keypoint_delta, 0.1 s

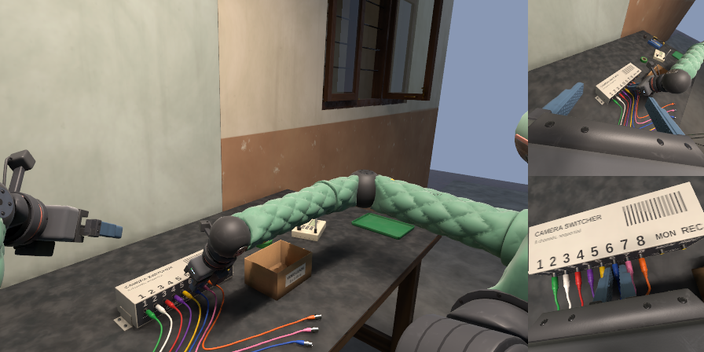R -161 482 742, -44 81 39, 67 0 74, 13. L -306 242 529, 11 50 86, 99 -2 -12, 110. Camera 545, 0 26 97, 100 -1 0

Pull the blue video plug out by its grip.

R496515504500500500500500500 L500500500500500500500500500
